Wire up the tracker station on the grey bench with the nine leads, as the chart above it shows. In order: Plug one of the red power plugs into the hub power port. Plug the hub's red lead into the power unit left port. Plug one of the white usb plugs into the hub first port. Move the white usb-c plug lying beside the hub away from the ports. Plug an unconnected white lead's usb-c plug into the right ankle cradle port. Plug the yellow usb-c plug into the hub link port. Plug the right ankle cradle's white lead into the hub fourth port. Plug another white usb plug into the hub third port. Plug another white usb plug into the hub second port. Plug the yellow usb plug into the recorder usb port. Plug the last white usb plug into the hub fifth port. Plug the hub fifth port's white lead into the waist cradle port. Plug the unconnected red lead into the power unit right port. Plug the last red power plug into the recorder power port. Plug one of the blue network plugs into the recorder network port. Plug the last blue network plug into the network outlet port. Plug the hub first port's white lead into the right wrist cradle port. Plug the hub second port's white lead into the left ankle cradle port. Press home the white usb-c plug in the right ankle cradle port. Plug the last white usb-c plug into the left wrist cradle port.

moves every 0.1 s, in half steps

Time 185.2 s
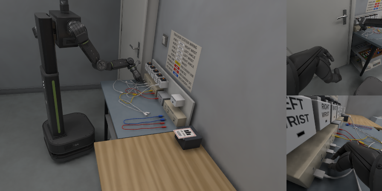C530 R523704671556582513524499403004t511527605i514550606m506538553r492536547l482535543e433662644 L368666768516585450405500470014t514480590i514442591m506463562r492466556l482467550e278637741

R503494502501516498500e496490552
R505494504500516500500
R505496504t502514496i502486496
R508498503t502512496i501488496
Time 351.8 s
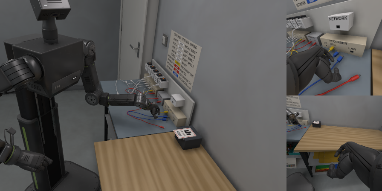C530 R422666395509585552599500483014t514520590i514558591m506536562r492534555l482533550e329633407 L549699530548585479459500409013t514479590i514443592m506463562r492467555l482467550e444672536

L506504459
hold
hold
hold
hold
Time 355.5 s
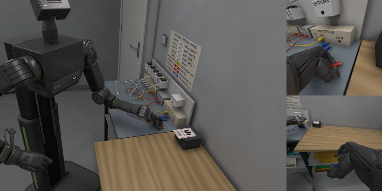C530 R422666395509585552599500483014t514520590i514558591m506536562r492534555l482533550e329633407 L555710519549585480462500408001t514472590i516454592m506463555r492465549l482466545e455669536

L495444516498494499500
L495426536498490499500i502508495m500499498l500499499
L495418564500484500500t502491496i502509495r499499499l500499499
L496428589500478500500t502489494i502511493
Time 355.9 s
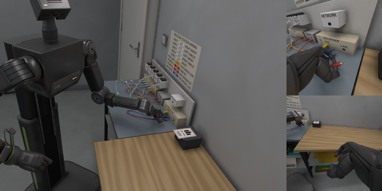C530 R422666395509585552599500483014t514520590i514558591m506536562r492534555l482533550e329633407 L554701523550584481466500406001t514472590i518454591m506462553r492464548l482465543e454670538

L498442609500474500500t502487493i500512492e504496538
L497462620500470500500t503485491i501513491e506494539
L495480626500466500500t503484490i502514490
L491502626500458500500t503485491i502513491
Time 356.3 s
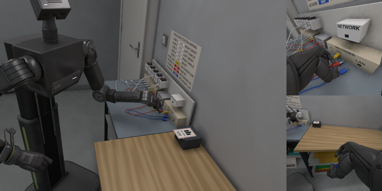C530 R422666395509585552599500483014t514520590i514558591m506536562r492534555l482533550e329633407 L554694543553584490482499402001t514472590i516454591m506462553r491464547l481465543e454669544

L489522624502454501500t503484491i503514491
L490544617502448501500t503483489i503516489
L497560608502444501500
L509566584500446500500
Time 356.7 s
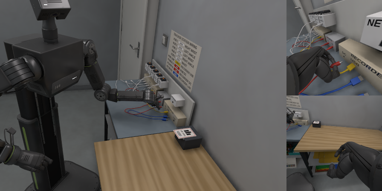C530 R422666395509585552599500483014t514520590i514558591m506536562r492534555l482533550e329633407 L553700561553585504509499400001t515471590i516454591m506462553r491464547l481465543e456668545

L522562561500450500500
L524546538500464500500
L520526520500476500500e546482475
L513512510e527488480
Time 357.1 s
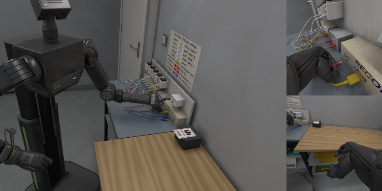C530 R422666395509585552599500483014t514520590i514558591m506536562r492534555l482533550e329633407 L556707568551585514528499404000t515471590i516454591m506462553r491464547l481465543e464665542

L506504502
Lt501487493i502512493r500500499
Lt501492496i501508496
Li501507496
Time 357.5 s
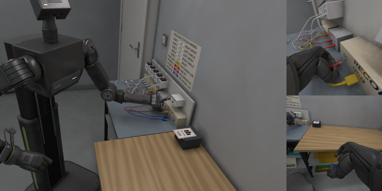C530 R422666395509585552599500483014t514520590i514558591m506536562r492534555l482533550e329633407 L557708568551585515530499404001t515472590i516454592m506462553r491464547l481465543e466664540

hold
hold
L500500503499494504500
L502500507498490506500
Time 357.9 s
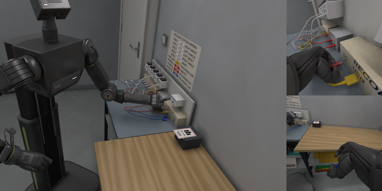C530 R422666395509585552599500483014t514520590i514558591m506536562r492534555l482533550e329633407 L557708568550585516531499405001t515472590i516454591m506462553r491464547l481465543e466664540

L507500508498490506500
L510500507
L509500504
L508498503e514494491
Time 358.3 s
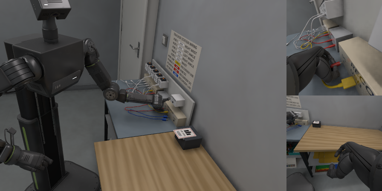C530 R422666395509585552599500483014t514520590i514558591m506536562r492534555l482533550e329633407 L558708569548586517534499406001t515472590i516454591m506462553r491464547l481465543e470662539

L508498503e511494486
L508498503e510496483
hold
hold
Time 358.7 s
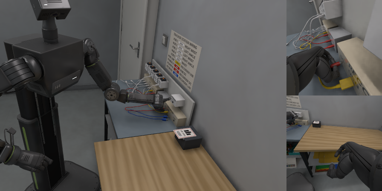C530 R422666395509585552599500483014t514520590i514558591m506536562r492534555l482533550e329633407 L559708569548586517534499406001t515472590i516454591m506462553r491464547l481465543e471662537

Lt502490495i502509495
Lt502488494i502511494
Lt502486493i503512493
Lt502485492i503514491
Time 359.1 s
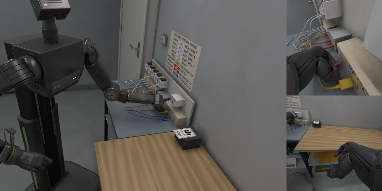C530 R422666395509585552599500483014t514520590i514558591m506536562r492534555l482533550e329633407 L559708569548586517534499406001t514472590i516454591m506462553r491464547l481465543e471662537

Lt503482489i504517488
L502498501501496498500t503481489
L504498501502494497500t503480488i504518488
L507496500501490496500
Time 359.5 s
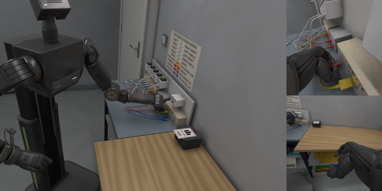C530 R422666395509585552599500483014t514520590i514558591m506536562r492534555l482533550e329633407 L559708569548586518535500406001t514471590i516454591m506462553r491464547l481465543e472661537

L509498502502490494500
hold
hold
L506498502
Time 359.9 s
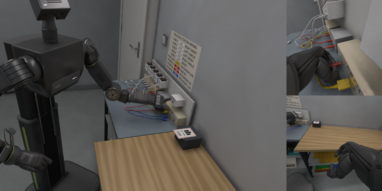C530 R422666395509585552599500483014t514520590i514558591m506536562r492534555l482533550e329633407 L560708569549585521540500408000t513471590i516454592m506462553r491464547l481465543e473661536

hold
hold
L508496503501496496500t506478485i505521484
L509494502503494492500t506476483i506522481
L513494502505492486500i506523481
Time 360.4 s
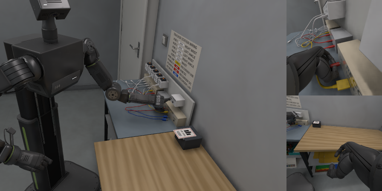C530 R422666395509585552599500483014t514520590i514558591m506536562r492534555l482533550e329633407 L560708569550584522541499409000t513471590i516454592m506462553r491464547l481465543e474660536

L515494504508490483500t506475482i506524480
L518496503507488480500
L520496503508486479500
L522496504
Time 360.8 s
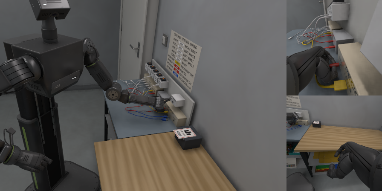C530 R422666395509585552599500483014t514520590i514558591m506536562r492534555l482533550e329633407 L561707569555578528546499411000t510470590i515453592m506462553r491464547l481465543e475660535

L524496505
Li507525478
L515496504
hold
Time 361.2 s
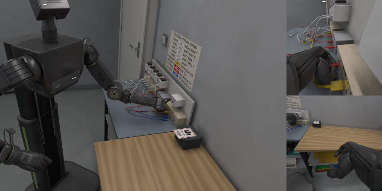C530 R422666395509585552599500483014t514520590i514558591m506536562r492534555l482533550e329633407 L563707570557576531549499413000t509469590i515453593m506462553r491464547l481465543e476658535

hold
hold
L505498504501510498500
L498498503501518498500
L494498501501522498500
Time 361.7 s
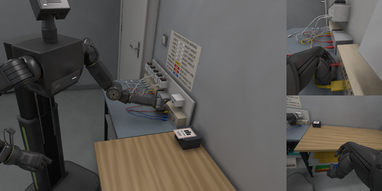C530 R422666395509585552599500483014t514520590i514558591m506536562r492534555l482533550e329633407 L563707570558576530547499412000t509469590i515453593m506462553r491464547l481465543e474660535

L493498500500520500500
L494498498500514500500
hold
hold
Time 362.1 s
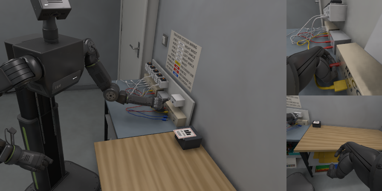C530 R422666395509585552599500483014t514520590i514558591m506536562r492534555l482533550e329633407 L562707570561576524538499407000t511470590i515453593m506462553r491464546l481465542e470662537

L497496498
L497496498500502497500
hold
hold
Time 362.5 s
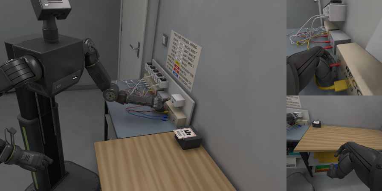C530 R422666395509585552599500483014t514520590i514558591m506536562r492534555l482533550e329633407 L562707570561575523537499407000t511470590i515453593m506462553r491464546l481465542e470663537

hold
R497506490500510500500t500499500i500501500 L498496499t508475482
R497512478500522500500e502524527 Lt506481488i505519485m500501502r500500501l500500501
R498522463500542500500i500501500e503542550 Lt504495496i501504495m500502506r500501503l501502505
R499528454497560500500e501546566 Lt503506500i499492498m500501505r500502507
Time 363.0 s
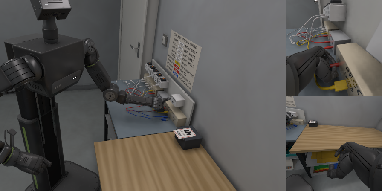C530 R422667393512585552597500477016t514519590i514559591m506536562r492534555l482533550e329635410 L562707570561575523537499407000t511470591i515453593m506463554r491464547l481465543e470663537

R499532452497572500500e499542574 L500498500t503508501i499491499m500501506r500501505l501502506
R499530452497580500500 L499498502500500500500t502509502i499491500m499500505r500501504l500501504
R499528454497584500500 L494496501t501504500i500496500r500500504l500500503
R500526457497584500500 L490486497r500500504
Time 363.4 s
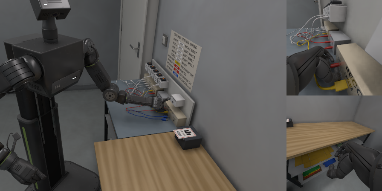C530 R423672385532585542579500439016t514519590i514559591m506536562r492534555l482533550e329642422 L562707569562575523537499407011t515477591i514443591m505464562r491466554l482467550e470663537

R501524458497586500500 L478468493500508500500i500501500r500500504
R500524460497586500500 L464446491500516500500
R500524460499586502500e563574582 L448430489500536503500t500499500r500500499l500500499
R500524460499586502500e560562563 L435420486500554503500
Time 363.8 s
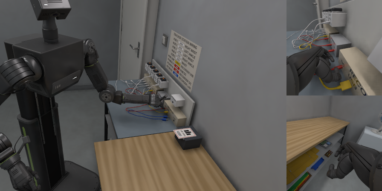C530 R424677378546586524545500411016t514519590i514559591m506536562r492534555l482533550e335652434 L558700568563576519530498405011t515478590i514444591m505464562r491466557l482467551e462666537

R500526460498586503500e556550539 L426424482501570506500e374534568
R502526457498586503500e553542520 L423430480502580504500e371522588
R502528454498584503500e553538500 L422440477502586504500t499500500e376506605
R503530450499580502500e553534482 L425450474502590504500e384488615
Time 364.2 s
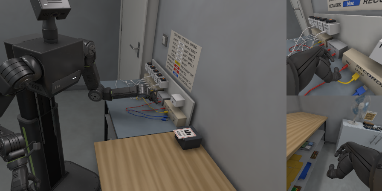C530 R424680371550586505508501400016t514519590i514559591m506536562r492534555l482533550e343659439 L548691565564577498498499400010t515477590i514444591m505464562r491466556l482467550e443671549

R503526452497568500500e546528472 L426456472502590504500e394472625
R503522460497552500500e541524476 L427462470502590504500e405454634
R500514473497532500500 L427464470502590504500
L427468470502592504500
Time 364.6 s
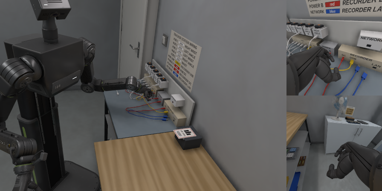C530 R425685363548587486472500404016t514519590i514559591m506536562r492534555l482533550e350663436 L536684559552579469449500414010t514477590i514444591m505464562r491466556l482467550e428666568

L429468472502592504500
L432470471502592504500
L432470471503590502500e479362642
L433470470503590502500e496346635
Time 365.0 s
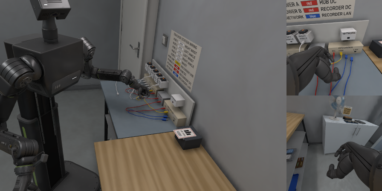C530 R425685363548587484469500405016t514519590i514559591m506536562r492534555l482533550e351663435 L524680555531581450415500447010t514477590i514444591m505464562r491466556l482467550e420650589

L433470470503590502500e508346616
L431470468503590502500e516370585
L431468468504588501500e510408553
L430468467503588500500e502454524
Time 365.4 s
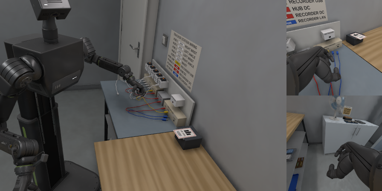C530 R425685363548587484469500405016t514519590i514559591m506536562r492534555l482533550e351663435 L513676550504583444400499491010t514477590i514444591m505464562r491466556l482467550e420630604

L426466465504588498500e494496501
L420464463501588498500e490528483
L414460461501586498500e489544474
L411460458501582498500e492544474
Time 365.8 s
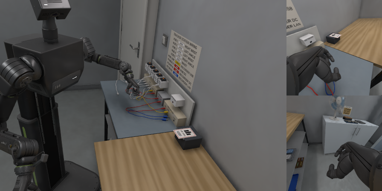C530 R425685363547587484469500405016t514519590i514559591m506536562r492534555l482533550e351663435 L500671545480584450407499536010t514477590i514444591m505464562r491466556l482467550e419631603

R500500500 L420464463501568498500e495530484
L436472472501550498500
L458482483
L479490492500516500500
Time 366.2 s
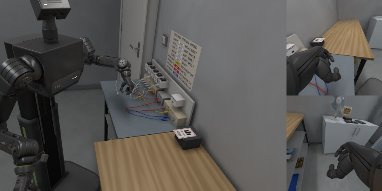C530 R425685363547587484469500405016t514519590i514559591m506536562r492534555l482533550e351663435 L489666540468585459421500562010t514477590i514444591m505464562r491466556l482467550e418635601

hold
hold
hold
hold
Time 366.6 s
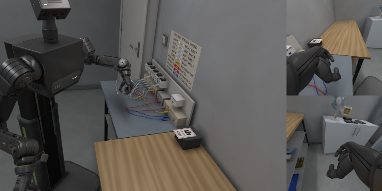C530 R425685363548587484469500405016t514519590i514559591m506536562r492534555l482533550e351663435 L488666540466585459423500564010t514477590i514444591m505464562r491466556l482467550e418635601

hold
R498500496 L500500497
hold
R498500496
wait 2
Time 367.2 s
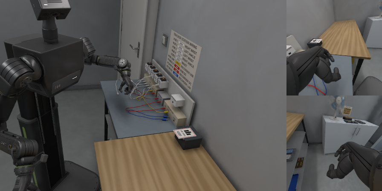C530 R425685362548587484469500405016t514519590i514559591m506536562r492534555l482533550e351663435 L488666539466585459423500564010t514477590i514444591m505464562r491466556l482467550e418635601

hold
B499502503
B497508514
B494516528
B490525543
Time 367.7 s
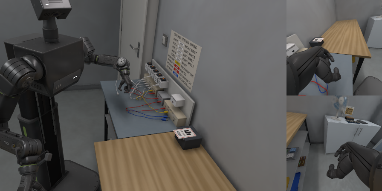C530 R430686366548587487473500404016t514519590i514559591m506536562r492534555l482533550e353663437 L486665545468585459421500561010t514477590i514444591m505464562r491466556l482467550e414635605

B487532555
B485538565
B483542572
B482543575
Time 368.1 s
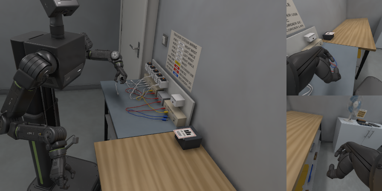C530 R453685392550587495490500400016t514519590i514559591m506536562r492534555l482533550e364663447 L476666578476585453411500546010t514477590i514444591m505464562r491466556l482467550e394635623

B482542575
L497498498 B483540571
B484537564
B487531554
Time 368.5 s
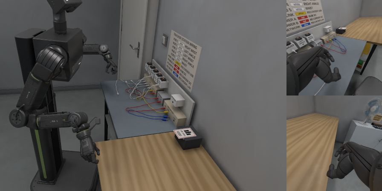C530 R472685425550587505511500401016t514519590i514559591m506536562r492534555l482533550e375663460 L457666612486585449404500527010t514477590i514444591m505464562r491466556l482467550e368635639

B491524541
B494516527
B497508513
B500506510
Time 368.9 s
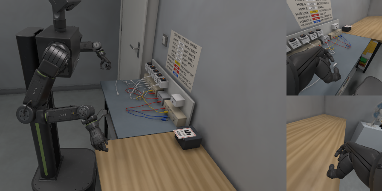C530 R478685440549587510520500402016t514519590i514559591m506536562r492534555l482533550e378663466 L446666625491585448402500518010t514477590i514444591m505464562r491466556l482467550e355635644

B503512520
B504523536
B504533551
B504540562
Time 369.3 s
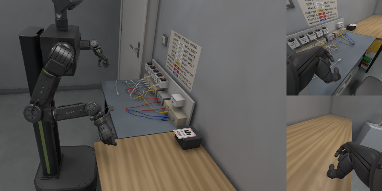C530 R488686456548587515529500404016t514519590i514559591m506536562r492534555l482533550e386663475 L439665638495585448400500509010t514477590i514444591m505464562r491466556l482467550e346635649

B504545570
B504547573
B504547574
B504545571
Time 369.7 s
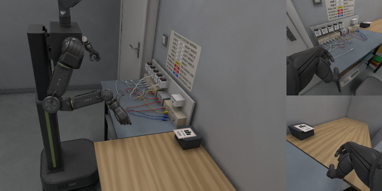C530 R501685494544587523546500411016t514519590i514559591m506536562r492534555l482533550e399663495 L420666663505585447400500491010t514477590i514444591m505464562r491466556l482467550e324635658

B504541564
B504534554
B503526541
B502516526
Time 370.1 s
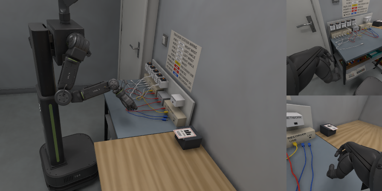C530 R507685534540587530561500421016t514519590i514559591m506536562r492534555l482533550e406663512 L396666685515585449404500472010t514477590i514444591m505464562r491466556l482467550e306635661

B501507511
hold
hold
hold
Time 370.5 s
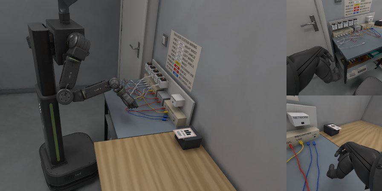C530 R508685537539587532563500422016t514519590i514559591m506536562r492534555l482533550e406663514 L393665686516585450405500470010t514477590i514444591m505464562r491466556l482467550e303635661

hold
R515504496500506500500
R534510488500512500500
R564518478500528500500
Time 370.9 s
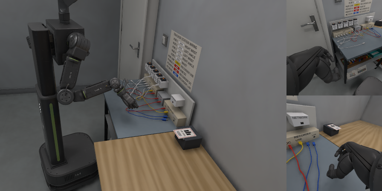C530 R509686537540587531561500421016t514519590i514559591m506536562r492534555l482533550e408664515 L393666687516585449405500470010t514477590i514444591m505464562r491466556l482467550e303635661

R588524473499542502500
R603528472499554502500e614536575
R611530476499562502500e629530584
R616530482499564502500e637520598
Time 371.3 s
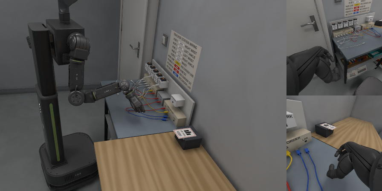C530 R524690532545587520541500409016t514519590i514559591m506536562r492534555l482533550e423669525 L393666687516585450405500470010t514477590i514444591m505464562r491466556l482467550e303635661

R619532492499560502500e640508610
R621534506499546502500
R618536516499530502500
R601530518
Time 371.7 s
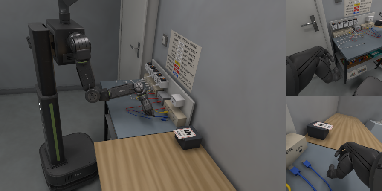C530 R542696532548588507515500401016t514519590i514559591m506536562r492534555l482533550e443669540 L393666687516585450405500470010t514477590i514444591m505464562r491466556l482467550e303635661

R577522518498508499500
R546514512
hold
hold
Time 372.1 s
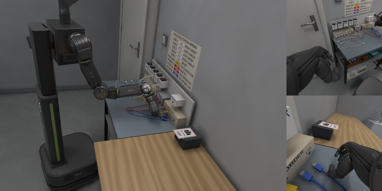C530 R552699534548588505511500401016t514519590i514559591m506536562r492534555l482533550e453666545 L394666687516585449405500470010t514477590i514444591m505464562r491466556l482467550e303635661

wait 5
R498498499
hold
hold
R510506507t500501500
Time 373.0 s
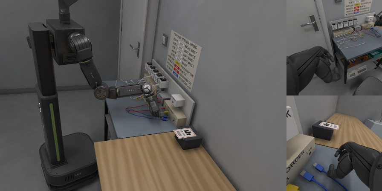C530 R552699534548587505511499401016t514519590i514559591m506536562r492534555l482533550e453666545 L393666687516585449405500470010t514477590i514444591m505464562r491466556l482467550e303635661

R524516515503502500500
R538532523
R541548526
R533550522
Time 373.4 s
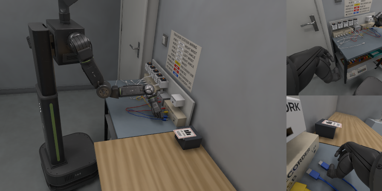C530 R557703537548587505510500401015t514520590i514559591m506536562r492534555l482533550e458664547 L393666687516585449405500470010t514477590i514444591m505464562r491466556l482467550e303635661

R519546514500502500500
R508532506
R502520501
R499510494
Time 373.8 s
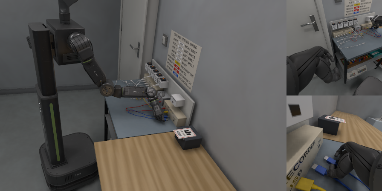C530 R559709539548587505510500400015t514520590i514559591m506536562r492534555l482533550e461662549 L393666687516585449405500470010t514477590i514444591m505464562r491466556l482467550e303635661

R500508490
R499506484
R499506482
R496506482
